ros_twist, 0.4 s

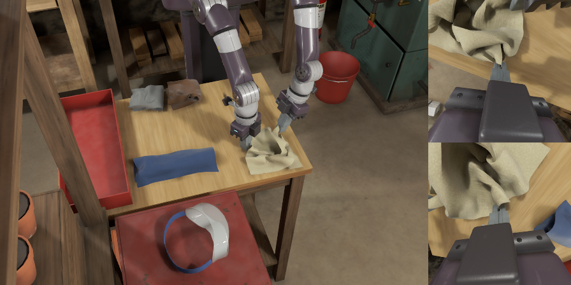R 576 -61 813, -2 3 -100, 58 -82 -4, 3. L 552 68 832, 3 -31 -95, -96 -29 6, 2. Base. Camera 1491 -366 1874, -66 15 -74, 24 97 -3

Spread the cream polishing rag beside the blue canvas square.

right_twist: {linear: {x: -0.002, y: -0.003, z: 0.012}, angular: {x: 0.01, y: -0.01, z: -0.03}}
right_gripper: {position: 0.001}
left_twist: {linear: {x: -0.001, y: 0.001, z: 0.009}, angular: {x: 0.00, y: -0.01, z: -0.03}}
left_gripper: {position: 0.000}
cmd_vel: {linear: {x: 0.000, y: 0.000}, angular: {z: 0.000}}
